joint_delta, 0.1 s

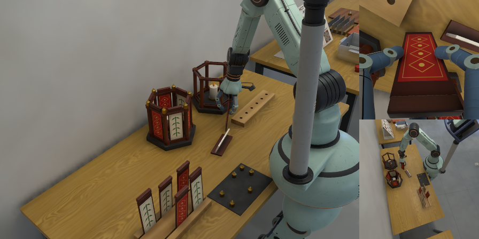R joints 19 38 118 28 19 -141, 423 -118 111, 9 11 -99, -10 99 10, 43, tips 0 -34 147, 29 17 146, -18 10 146. Torso joints 321. Base. Camera -372 1038 1069, 55 -59 -59, -75 -66 -4

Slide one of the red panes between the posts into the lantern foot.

R485468504394518628499i500500500m500500500
